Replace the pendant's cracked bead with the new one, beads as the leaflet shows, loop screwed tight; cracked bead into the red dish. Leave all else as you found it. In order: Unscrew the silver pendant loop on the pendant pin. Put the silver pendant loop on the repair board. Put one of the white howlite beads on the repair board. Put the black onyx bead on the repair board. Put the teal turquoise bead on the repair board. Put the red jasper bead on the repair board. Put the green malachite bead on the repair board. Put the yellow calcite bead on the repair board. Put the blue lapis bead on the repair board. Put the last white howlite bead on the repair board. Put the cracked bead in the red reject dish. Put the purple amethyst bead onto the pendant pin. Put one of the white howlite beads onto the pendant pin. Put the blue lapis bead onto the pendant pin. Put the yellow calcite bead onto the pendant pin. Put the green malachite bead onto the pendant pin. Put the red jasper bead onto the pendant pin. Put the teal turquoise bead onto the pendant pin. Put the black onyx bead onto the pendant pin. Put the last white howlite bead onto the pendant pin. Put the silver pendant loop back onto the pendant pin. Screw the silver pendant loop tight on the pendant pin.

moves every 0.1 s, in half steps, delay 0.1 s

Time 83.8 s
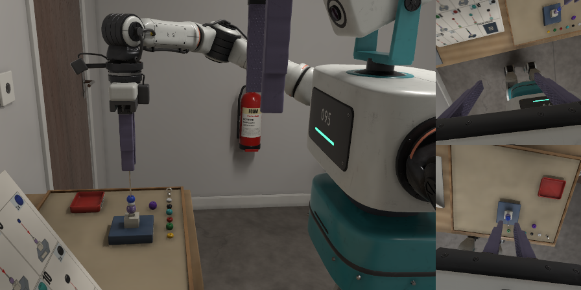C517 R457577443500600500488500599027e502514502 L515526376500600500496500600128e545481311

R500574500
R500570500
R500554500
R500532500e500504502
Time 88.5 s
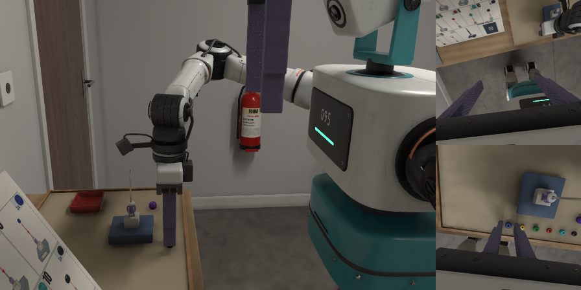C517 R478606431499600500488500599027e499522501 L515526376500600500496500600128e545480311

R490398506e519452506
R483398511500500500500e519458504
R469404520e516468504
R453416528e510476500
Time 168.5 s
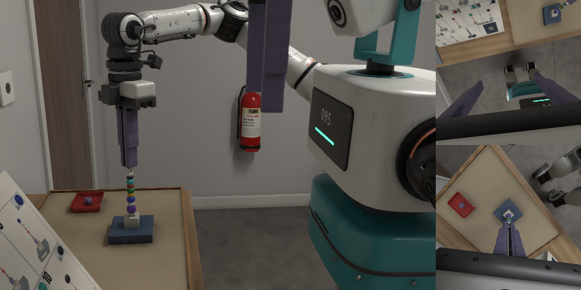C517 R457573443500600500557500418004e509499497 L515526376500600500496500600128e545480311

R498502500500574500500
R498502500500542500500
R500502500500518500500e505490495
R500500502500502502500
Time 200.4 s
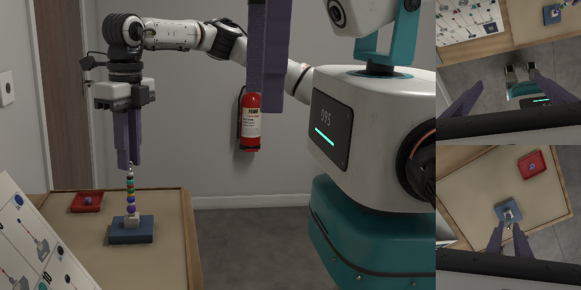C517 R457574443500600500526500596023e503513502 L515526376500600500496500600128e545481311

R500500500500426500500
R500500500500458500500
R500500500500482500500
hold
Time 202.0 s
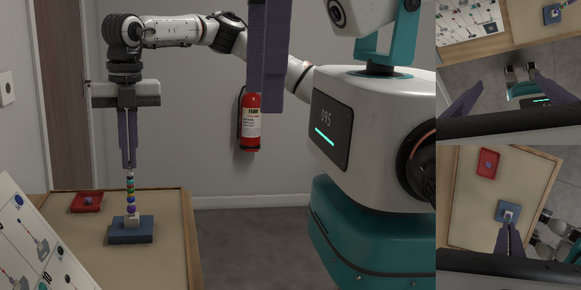C517 R457574443500600500599500517004e505507500 L515526376500600500496500600128e545481311

R500500500500528500500
R500500500500524500500
R500500500500522500500
R500500500500518500500
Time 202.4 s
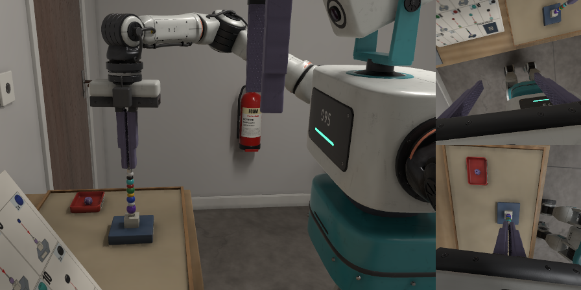C517 R457574443500600500600500498004e505507500 L515526376500600500496500600128e545481311

R500500500500512500500
hold
hold
R500500500500500500522
hold
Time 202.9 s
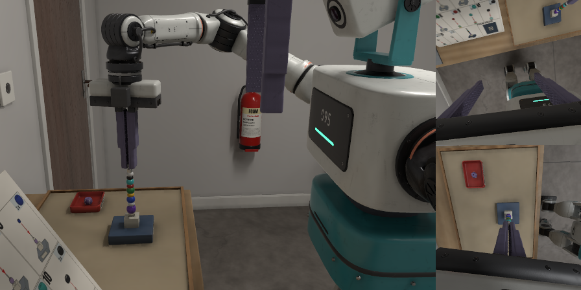C517 R457574443500600500600500493004e505507500 L515526376500600500496500600128e545481311

hold
hold
hold
hold
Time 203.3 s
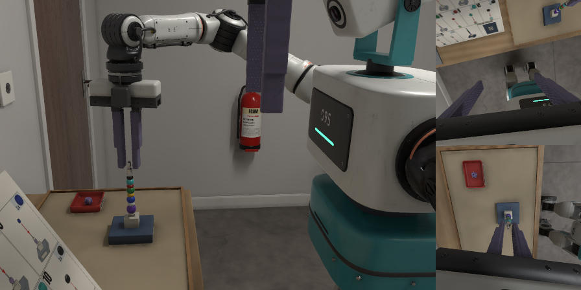C517 R457574443500600500600500493026e505507500 L515526376500600500496500600128e545481311

R500498500498502500540
R500484500498502500540
R502466500500500500540
R514442501502498500540e517470498
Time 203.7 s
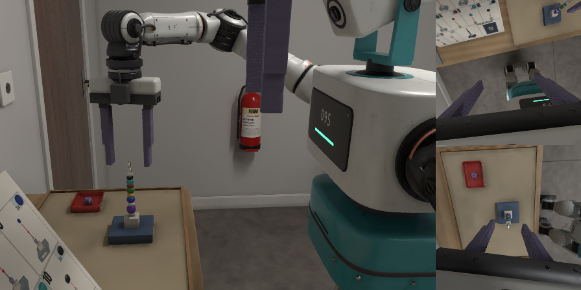C517 R457570443500600500600500493066e506506500 L514526376500600500496500600128e545481311

R528428504500500500540e524462503
R548432507500500500540
R564446508500500500540
R576460509500500500537
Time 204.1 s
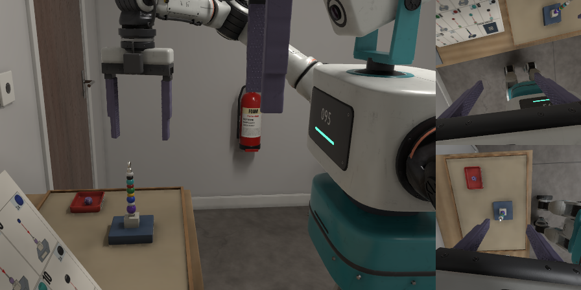C517 R467556444500600500600500493109e512498503 L514526376500600500496500600128e545480311

R578472510
R564484508
R542492505
R520498503
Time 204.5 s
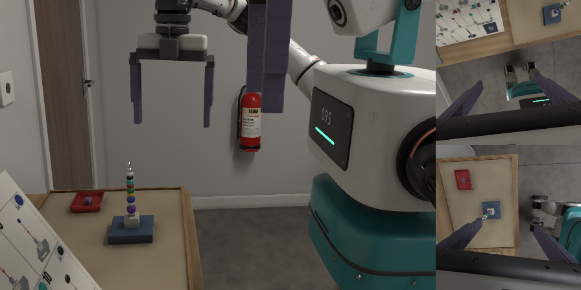C517 R480552446499600500600501493128e518496509 L515526376500600500496500600128e545480311

R506500499
hold
hold
hold
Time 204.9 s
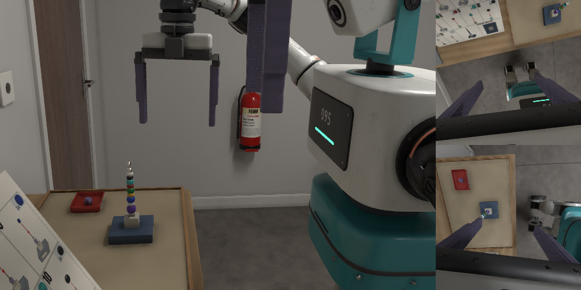C517 R481551446500600500600500493128e519496510 L515526376500600500496500600128e545480311

hold
hold
hold
hold
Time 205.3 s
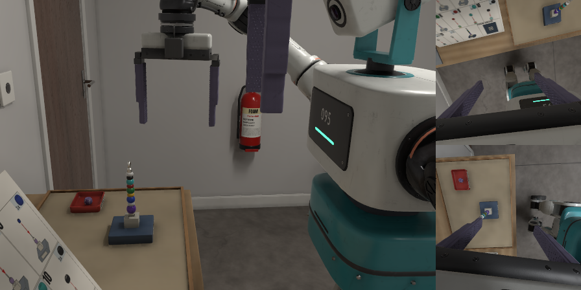C517 R481552446500600500600500493128e519496510 L515526376500600500496500600128e545480311

done
